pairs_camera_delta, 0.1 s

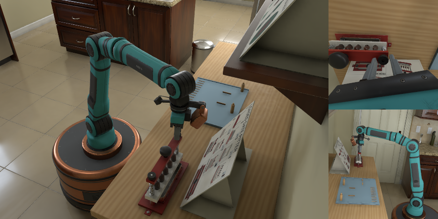R 53 93 1141, -2 80 61, 18 -59 79, 35. Base. Camera 948, 1 -80 -61

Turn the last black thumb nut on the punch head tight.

position x=+0 y=+0 z=+0 rotation rx=+0.3 ry=-25.9 rz=-20.4 | base forward=+0 left=+0 turn_left=+0.0
